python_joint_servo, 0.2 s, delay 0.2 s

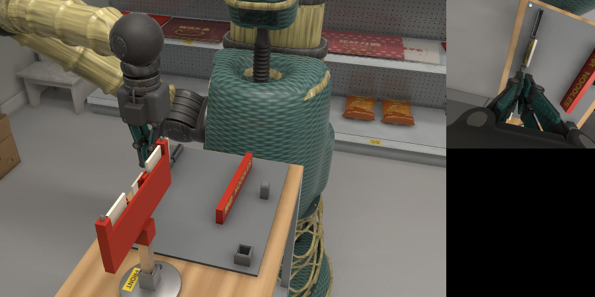R joints 151 44 70 120 138 92 -112, 475 -126 86, 0 0 -100, 0 100 0, 3. Torso joints 239. Camera 1124 212 588, -79 -23 -56, -28 96 0
arm.servo_j([2.631, 0.775, 1.217, 2.086, 2.408, 1.612, -1.951])
arm.gripper.move(0.003)
torso.move(0.239)

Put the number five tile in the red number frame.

arm.servo_j([2.668, 0.721, 1.259, 1.922, 2.469, 1.735, -1.997])
arm.gripper.move(0.000)
